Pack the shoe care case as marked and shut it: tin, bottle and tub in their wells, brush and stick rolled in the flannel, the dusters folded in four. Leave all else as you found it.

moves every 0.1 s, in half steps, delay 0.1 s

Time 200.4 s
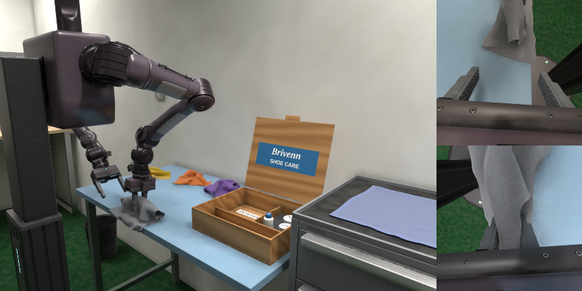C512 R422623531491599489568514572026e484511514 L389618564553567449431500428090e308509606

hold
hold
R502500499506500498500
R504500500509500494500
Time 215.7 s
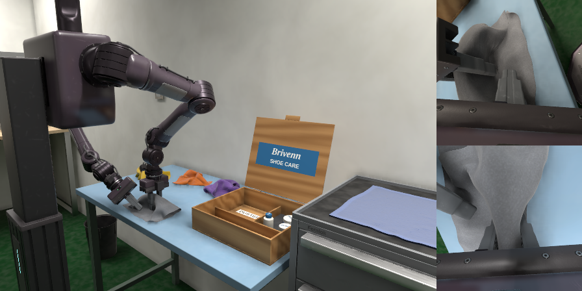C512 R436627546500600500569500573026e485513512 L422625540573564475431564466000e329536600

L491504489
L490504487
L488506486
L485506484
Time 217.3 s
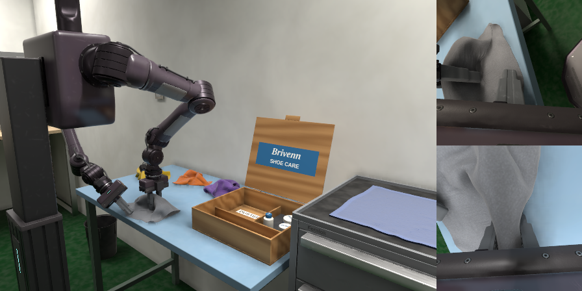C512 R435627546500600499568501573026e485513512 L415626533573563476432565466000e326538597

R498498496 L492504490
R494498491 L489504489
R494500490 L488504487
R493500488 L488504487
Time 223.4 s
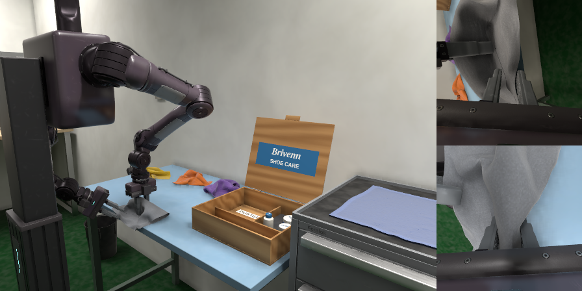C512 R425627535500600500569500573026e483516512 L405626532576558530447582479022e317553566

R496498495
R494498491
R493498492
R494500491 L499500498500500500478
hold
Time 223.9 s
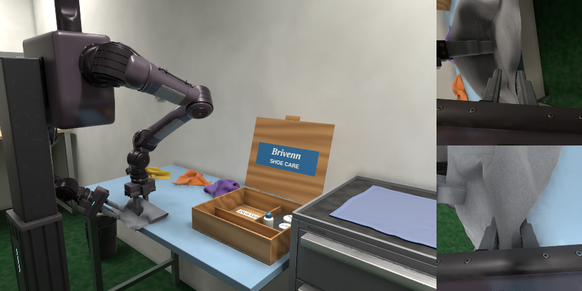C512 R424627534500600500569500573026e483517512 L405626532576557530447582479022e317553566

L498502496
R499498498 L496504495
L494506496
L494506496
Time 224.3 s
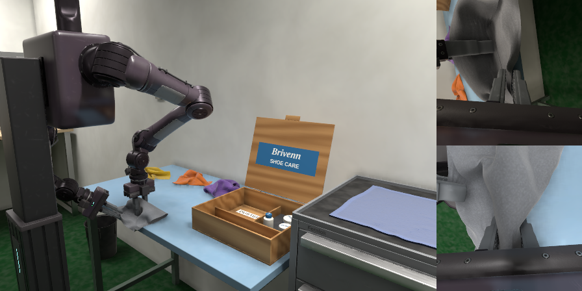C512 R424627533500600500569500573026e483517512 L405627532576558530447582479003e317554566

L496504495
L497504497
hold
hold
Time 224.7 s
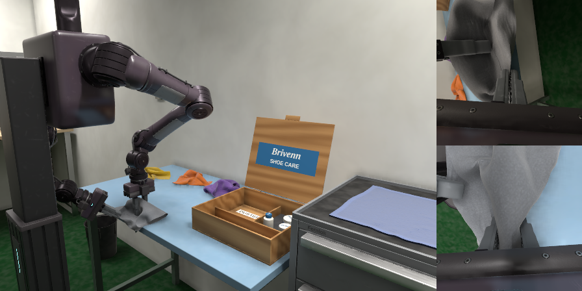C512 R424627533500600500569500573026e483517512 L404628531576557530447582479002e317554565

hold
R500500500 L499500498
R503500503 L499498498
R506500504 L498496501
R507500506 L500494500
R507498508 L499494498
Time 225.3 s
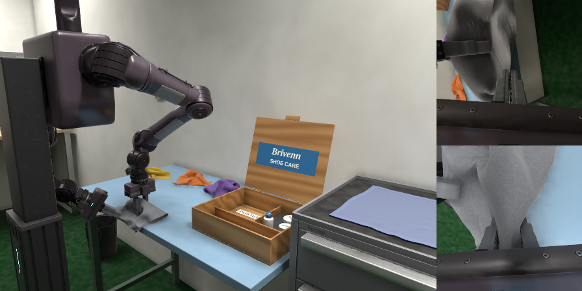C512 R425627534500600500569500573026e483517512 L404627532576558530446582479002e317553565

R507498508 L499494498
R507498506
R507500506500500500510
R509500505502500499507
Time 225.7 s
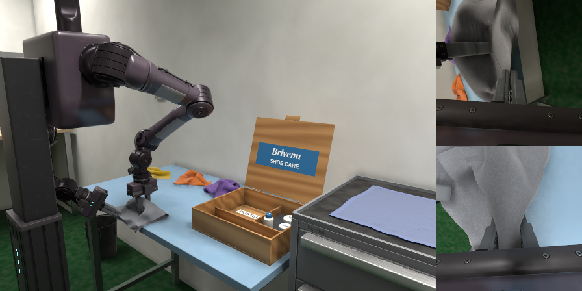C512 R426627536500600500569500573026e484516512 L404626532576558530447582479002e316553566

R507498508
R507498508
R510500509
R507500506
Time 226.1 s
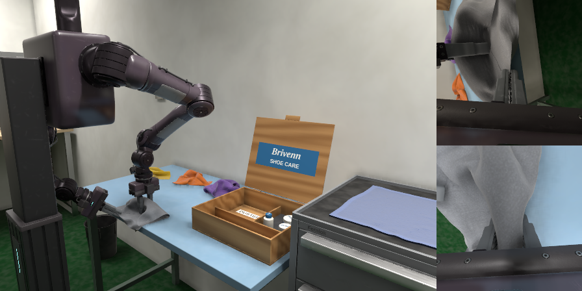C512 R428627538500600500569500573033e484515512 L404626532576558530447582479002e316553566

R507498506
R507498506
R507500508
R507500508
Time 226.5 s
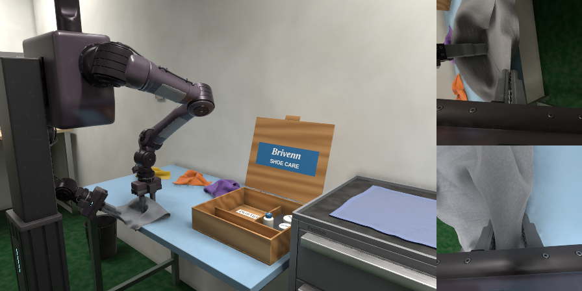C512 R430627540500600500569500573033e484515512 L404626532576558530447582479002e316553566

R507498508500500500500
R507498506
R507500506
R507500508
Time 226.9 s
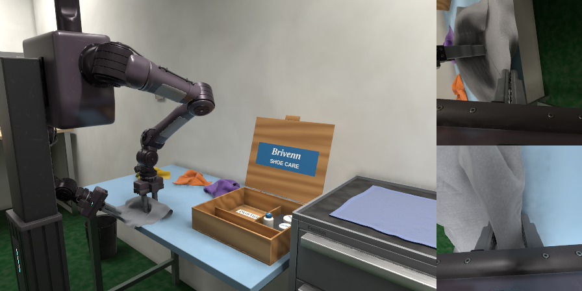C512 R432627542500600500569500573034e485514512 L404626532576557530447582479002e316553566

R507498508 L498498496
R507498506
R506500504
R506500504
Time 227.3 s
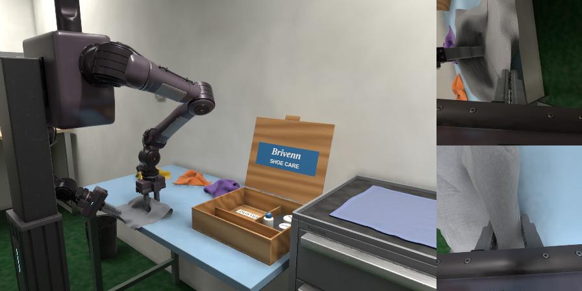C512 R433627543500600500569500573033e485514512 L404626531576558530447582479002e316553566

R505500502
R503498501
hold
hold
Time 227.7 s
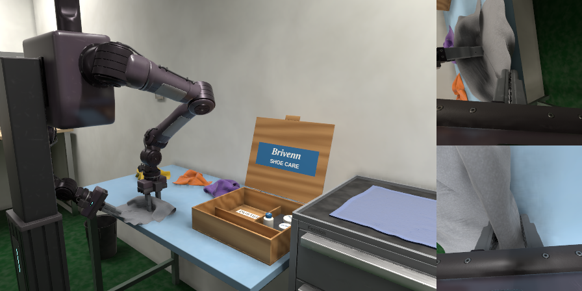C512 R434627544500600500569500573033e485513512 L404626532576558530447582479002e316553566

R499500498
hold
Le490498491
Le473492476
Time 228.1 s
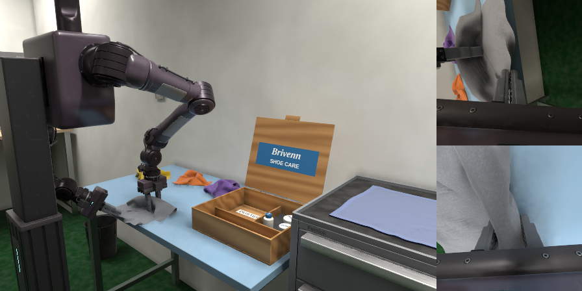C512 R434627544500600500569500573033e485513512 L404626532576557530447582479002e315553565

Le463488467
Le462488464
Le463486461
Le466484458
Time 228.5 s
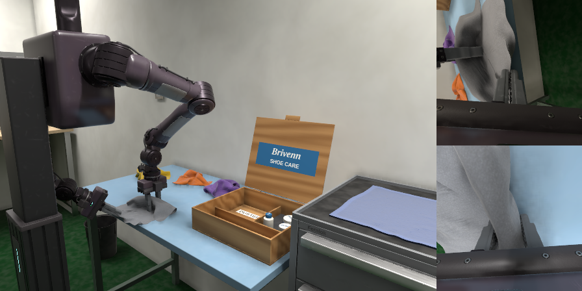C512 R434627544500600500569500573033e485513512 L404626531576558530447582479002e307550557

Le469484456
Le471484456
Le475484454
Le478482451
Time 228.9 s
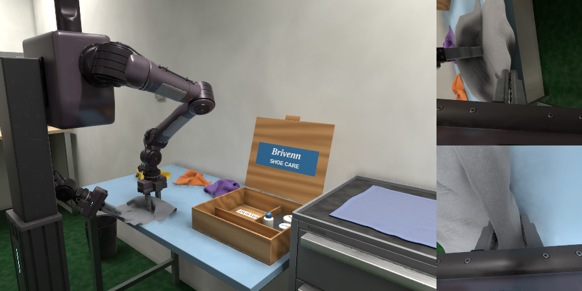C512 R434627544500600500569500573033e485513512 L404626531576558530447582479002e300546547

R498498496500500500490 L499500498502500499500e484486461
R496498495500500500490 L500500494e495496478
R493498492500500500490 L500498489
R488500487 L501498487
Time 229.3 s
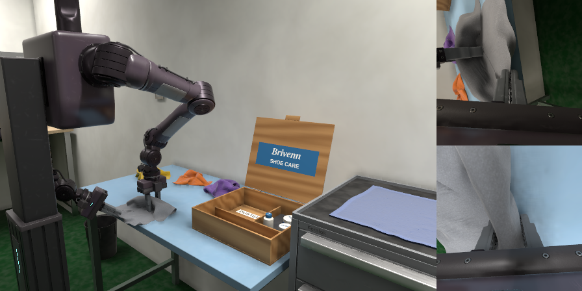C512 R434627544500600500569500573033e485514512 L404626531576557530447582479002e298545541

R485500484500500500490 L500500483
R488500486500500500490 L498500479
R488500487502500499490 L499498481
R491498489502502499490 L498498486e498496486
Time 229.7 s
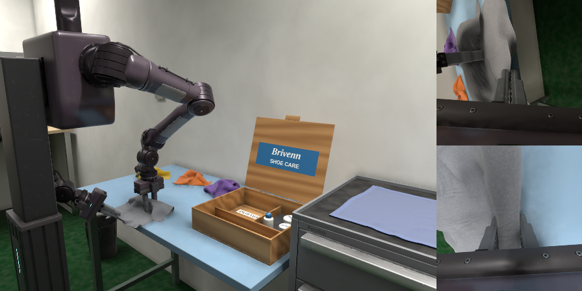C512 R431627541500600500568500573026e485515512 L404626527576557530447582479002e299545539

R492498490 L497500488e497494482
L498500490e498494484
R497500497 Le497496488
hold
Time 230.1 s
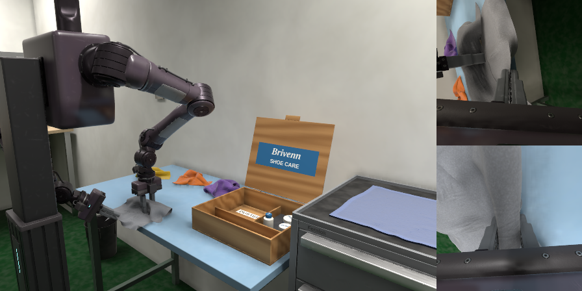C512 R430627539500600500569500572026e484515511 L404626525576557530447582479002e299544536

R499498498
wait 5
R500498500
hold
hold
hold
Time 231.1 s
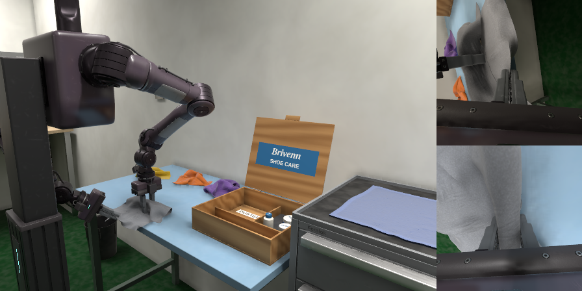C512 R430627539500600500569500572026e484515511 L404626525576557530447582479002e298544535

R498500501500500500520
hold
R499498498
hold
hold
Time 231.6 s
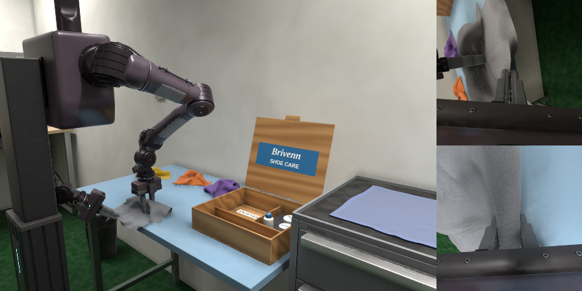C512 R430627540500600500569500572027e484515512 L404626525576557530447582479002e298544535

hold
hold
hold
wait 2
R499482498
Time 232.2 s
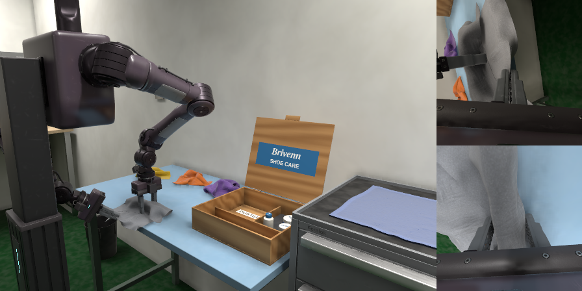C512 R430627540500600500569500572046e484515512 L404626525576557530447582479002e298544535

R499462498500500500503
R499444498
R500434496500502500505
R502442495500514500500
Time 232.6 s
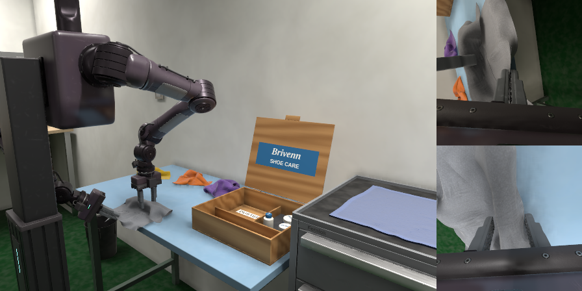C512 R430619540500600500569500572046e486511511 L404626525576557530447582479002e298544535

R503458492500526500506
R507468486499534498500
R510474481500536500500
R511480478500536500500
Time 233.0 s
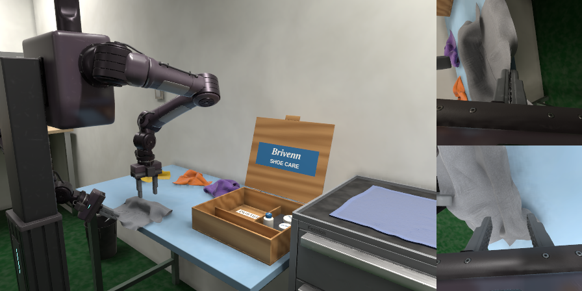C512 R431609538500600500581500559052e490507509 L404626525576557530447582479002e298544535

R514482475500536500500
R514486475500536500503
R513490478500538500500e514494477
R511496478500538500500
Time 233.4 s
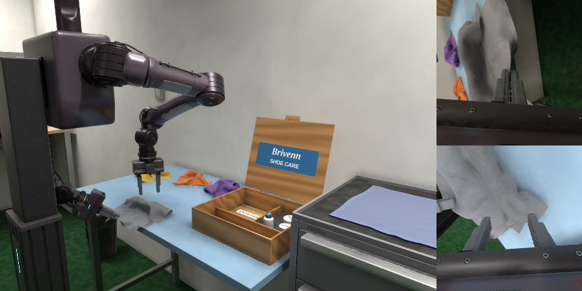C512 R434605532500600500595500531055e495505501 L404626525576557530447582479002e298544535

R511498478500536500500
R511498478500536500500
R511500478499536498500
R509500479499536498500
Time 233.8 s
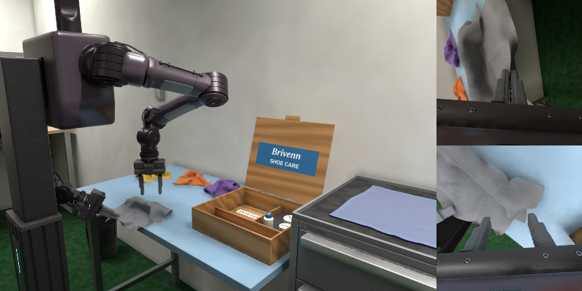C512 R437604528500600500600500502055e497506495 L404626525576557530447582479002e298544535

R509500479500536500500
R509500479500536500500
R509500479500536500503
R509498479500536500500
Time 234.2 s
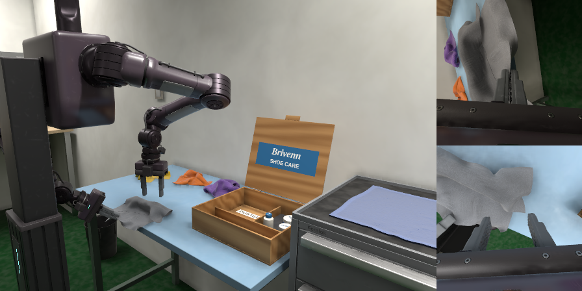C512 R439605524500600500597500478055e498507491 L404626525576557530447582479002e298544535

R509498479500536500500
R506500478500536500500
R504500479500536500500
R503500480500536500500
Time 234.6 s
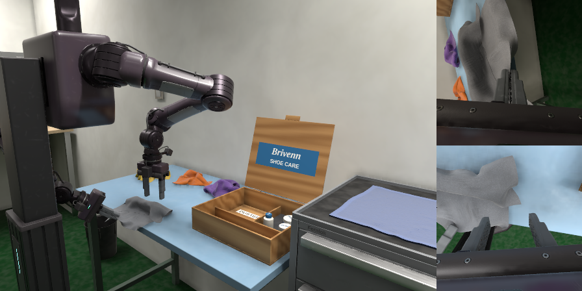C512 R441605519500600500586500448058e500508483 L404626525576557530447582479002e298544535

R503498480502536499500
R501500480505534502500
R497500482509530507500
R497500486507518506500e506492461
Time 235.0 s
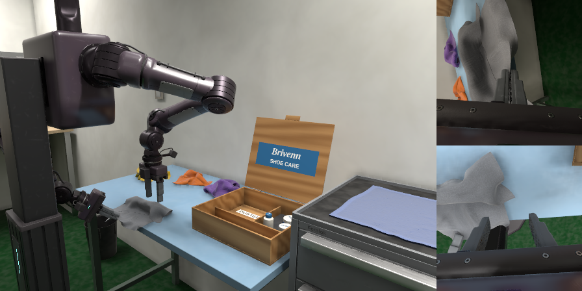C512 R442605515498600503568503427058e501509473 L404626525576557530447582479002e298544535

Re501494491
hold
hold
hold
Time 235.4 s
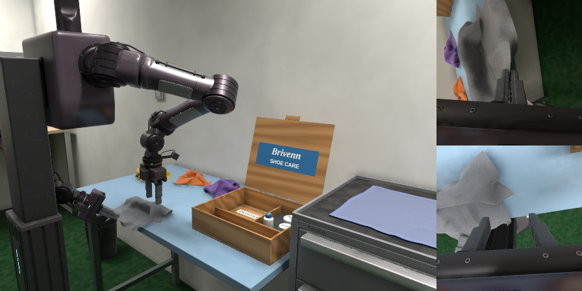C512 R442605514497600505564506424058e502508472 L404626525576557530447582479002e298544535

hold
hold
R497500499
R496500500
hold
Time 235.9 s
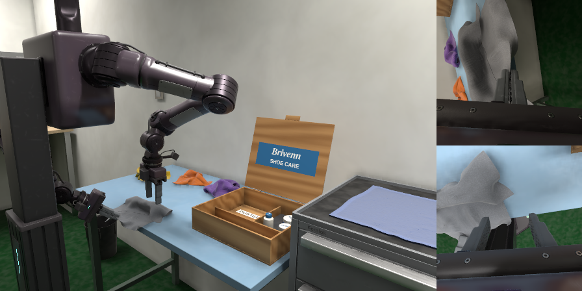C512 R441605514497600505565506424058e502508472 L404626525576557530447582479002e298544535

hold
hold
R495500489506514504500
R493504477512528508500
R490508470515534509500
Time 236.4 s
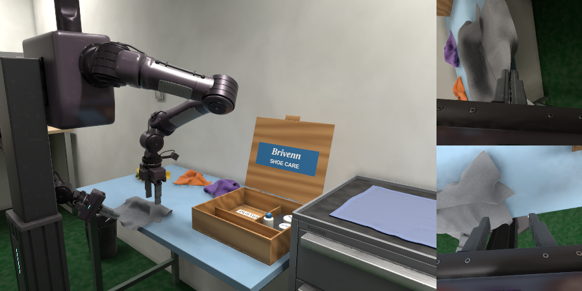C512 R441605513495600508559509420058e502508464 L404626525576557530447582479002e298544535

R486508471515534509500
R484510472513532512500
R482512473515532511500
R481514473515532509500
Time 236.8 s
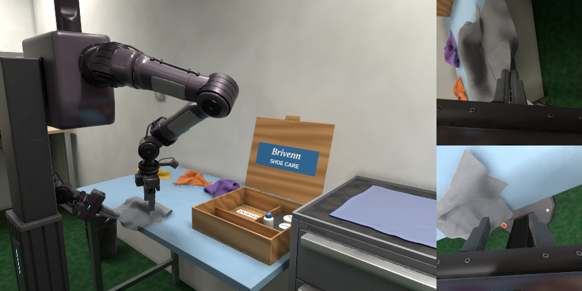C512 R438607506490597520535522409058e498507443 L404626525576557530447582479002e298544535

R477514475515532509503e471496428
R474516478516532513500e468502437
R472522479517530515500e471510456
R462536481519526516500e477528479
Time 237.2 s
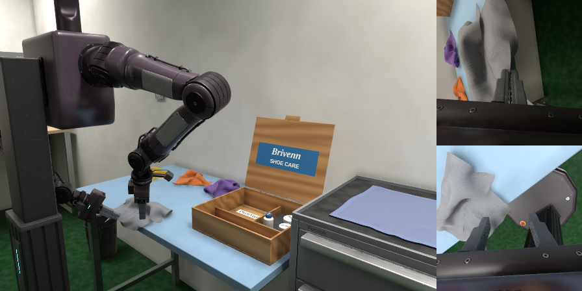C512 R434611501489594531513533406061e493507432 L404626525576557530447582479002e298544535

R451546485522524517500e475548493
R449548492523524519500
R455544501524524516500
R470530510523520504500
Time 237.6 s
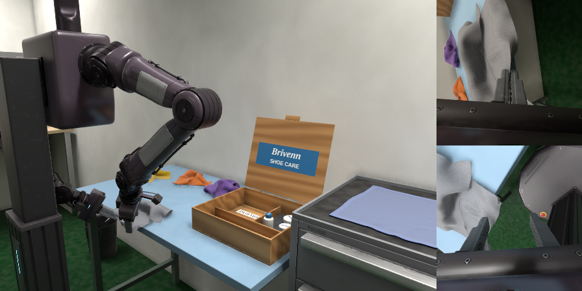C512 R425620497485587548490547412061e488516430 L404626525576557530447582479002e298544535

R483518518522520491497
R492510518523520482497
R494504517523520478500
R494502517523520478500
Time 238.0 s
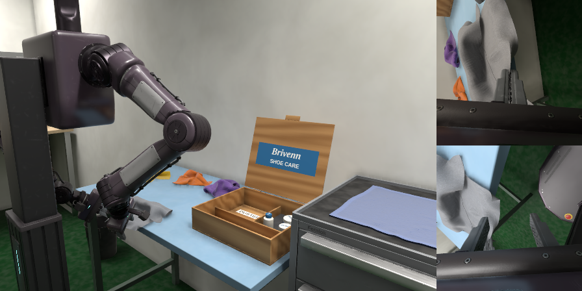C512 R420625500499575566479564426058e478534433 L404626525576557530447582479002e298544535

R494502517523520478500
R493504520523522478500e417558493
R494508522522520480500e411546482
R502518532513512488500e441528492
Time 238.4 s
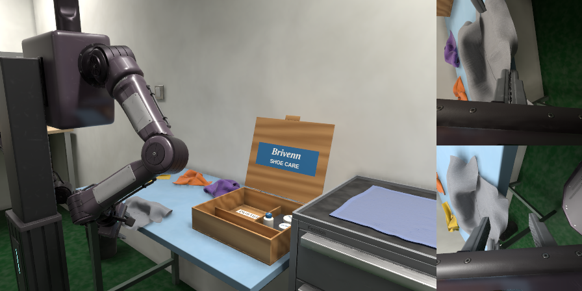C512 R419626504521561576481579442058e460546432 L404626525576557530447582479002e298544535

R514524546
R517522543
R515516531
R506508515
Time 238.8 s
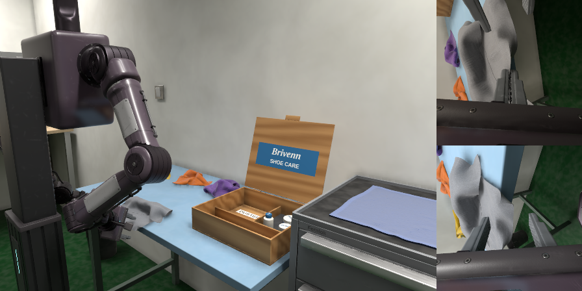C512 R421631512526557578482582446058e458549435 L404626525576557530447582479002e298544535

hold
hold
hold
hold
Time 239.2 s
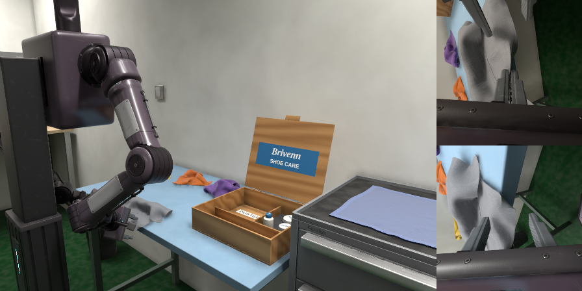C512 R422632514526557578482582446058e458549435 L404626525576557530447582479002e298544535

hold
R501500502
R502500504
hold
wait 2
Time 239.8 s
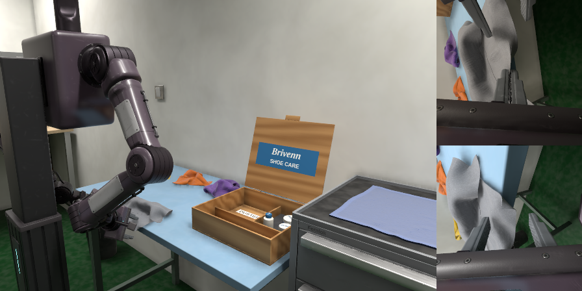C512 R422632514526557578482582446058e458549435 L404626525576557530447582479002e298544535

R501500508
R502500514499500498500
R501498519
R503498518500500500496
R503496514
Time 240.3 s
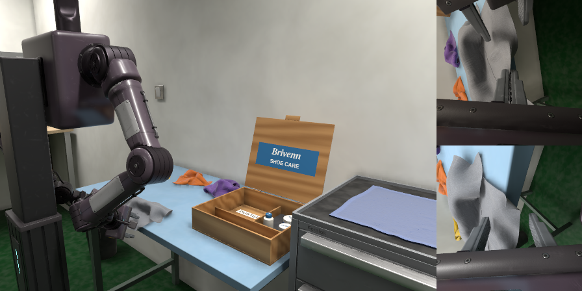C512 R422632517526557578482582445058e458550436 L404626525576557530447582479002e298544535

R500494506500500500484
R497490499
R498488494500500500479
R497486493
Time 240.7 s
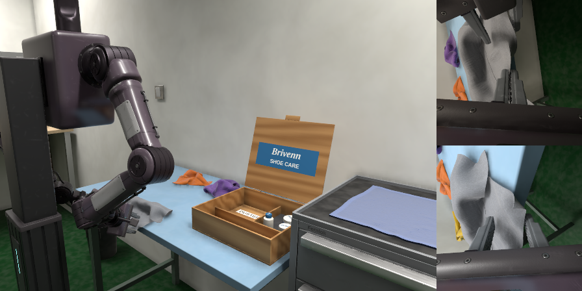C512 R423630518526557578482582445042e459550437 L404626525576557530447582479002e298544535

R497486493500500500492
R498486494
R498486494
hold
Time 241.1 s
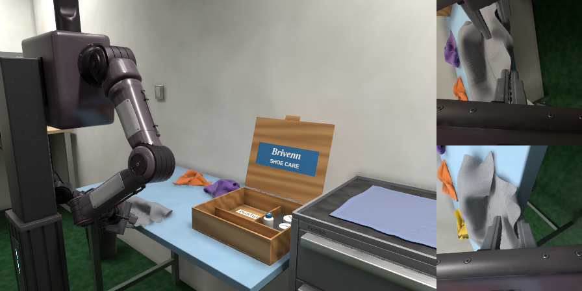C512 R422627517526557578482582445022e460548435 L404626525576557530447582479002e298544535

hold
hold
R498498501500500500478
hold
R498502496
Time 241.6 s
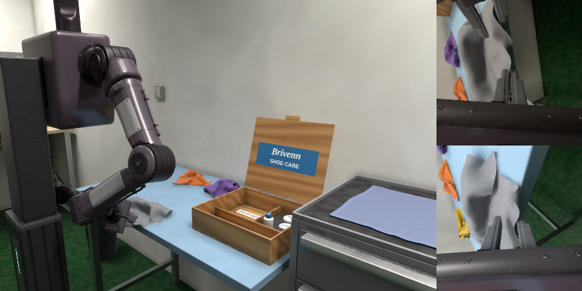C512 R422626516526557578482582445022e460548434 L404626525576557530447582479002e298544535

R498506494
R498506494
R498504496
hold
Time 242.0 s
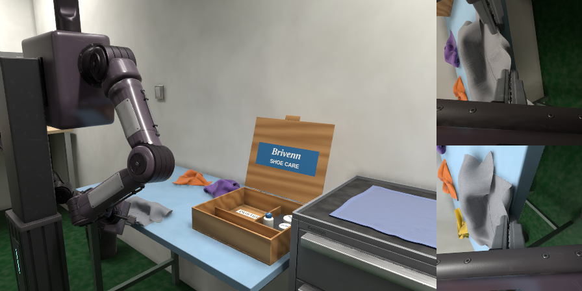C512 R422627515526557578482582445002e459548434 L404626525576557530447582479002e298544535

hold
hold
R500490504499502503500 L502490504496498502500
R500480506498504505500 L502478506493496503500
R503468507496506510500 L505470511491494506500
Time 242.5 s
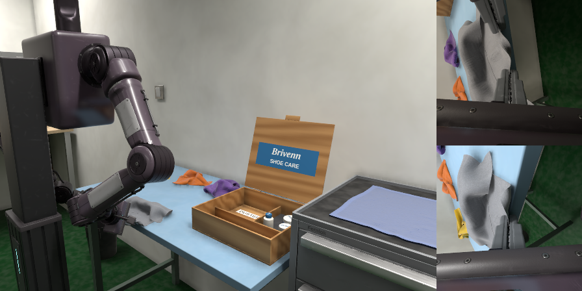C512 R422626516526558577480581445002e460548434 L405625526575558530446581477002e297543536

R504460509493508514500 L506464515488492507500
R505460513492510516500 L511460517481492508500
R508462514490510519500e530482499 L515460520478492509500
R512468514488508524500 L515468520475494508500
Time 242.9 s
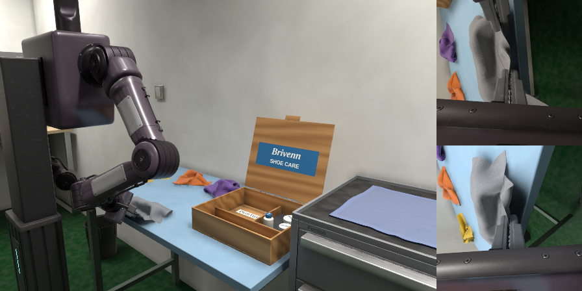C512 R423619517525564573470576443002e463545432 L406618528571565528444576467002e295541537

R515476516487508527500 L514474518473496507500
R515480516489506526500 L516476517470498506500
R513482516489506526500 L516478517470498506500
R514486518488506529500 L516484519470498506500
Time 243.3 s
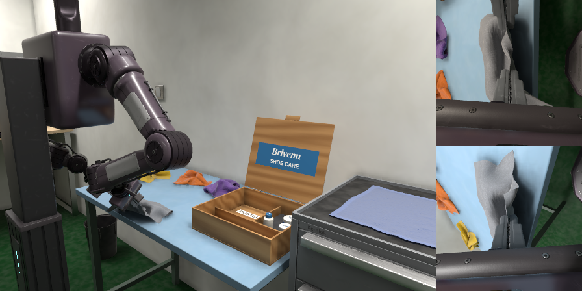C512 R426612521514575564451562438002e474537432 L410611533566574514441562448002e293540544

R514488518487506527500 L518486518471498508500
R515490516485504526500 L518488517472498511500
R513494516482502525500 L518492517473500513500
R513496516480500521500e538470524 L520494518474500517500
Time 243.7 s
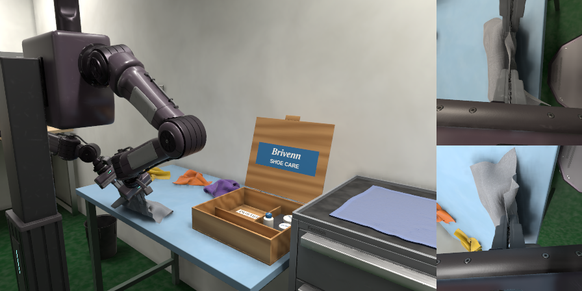C512 R429610525502582557439546436002e480530432 L413608536561579500439547437002e294541550

R515496516478498520500e538478536 L518496518478500520500
R516496513479498522500e529490540 L516498517478500520500e553544493
R515498511478500520500 L515498516478500520500e570552497
R513500512478500520500 L514498514479502522500e590556504
